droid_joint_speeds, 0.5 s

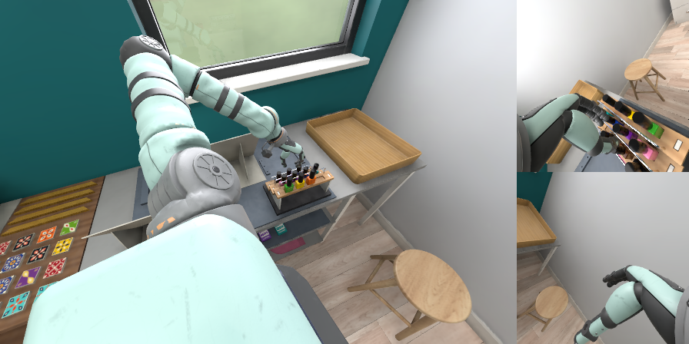R joints 117 73 -76 100 -120 102 -158, 493 -200 559, 0 0 -100, 100 0 0, 81, tips 13 -10 103, 18 89 104, 3 90 105. L joints 53 111 -81 127 84 -21 19, 354 386 214, -2 1 -100, -91 42 2, 30, tips 12 -19 104, 18 -61 106, 4 -61 105. Torso joints 309. Base. Head 60 48. Camera 62 69 675, 29 58 -76, 86 -50 -5

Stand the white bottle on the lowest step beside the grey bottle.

[0.01, 0.00, 0.00, 0.00, 0.00, 0.01, 0.00, 0.00, 0.000, 0.000, 0.000, 0.000, 0.000, 0.000, 0.000, 0.000, 0.000, 0.42, 0.26, -0.71, -0.10, 2.21, -0.48, -3.06, 0.63, 0.000, 0.000, 0.000, 0.000, 0.000, 0.000, 0.000, 0.000, 0.000, -0.003, 0.000, 0.000, 0.000, 0.00, 0.00]
